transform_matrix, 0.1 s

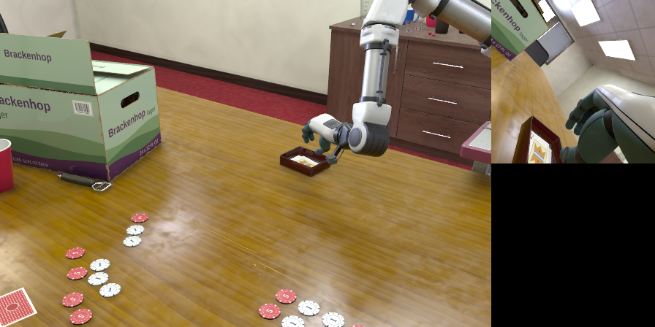R 531 -590 79, -40 -49 -77, -18 -79 59, 26, tips 15 26 124, 24 68 125, 7 67 125, -10 40 66. Camera 1615 64 637, -69 -57 -44, -63 78 -1
matrix: 0.899 -0.179 -0.400 0.531 -0.375 -0.787 -0.490 -0.590 -0.227 0.590 -0.774 0.079; gripper: 0.026; thumb: 0.015 0.026 0.124; index: 0.024 0.068 0.125; middle: 0.007 0.067 0.125; ring: -0.010 0.040 0.066

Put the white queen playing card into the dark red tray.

matrix: 0.901 -0.182 -0.395 0.531 -0.362 -0.817 -0.449 -0.581 -0.241 0.547 -0.801 0.110; gripper: 0.027
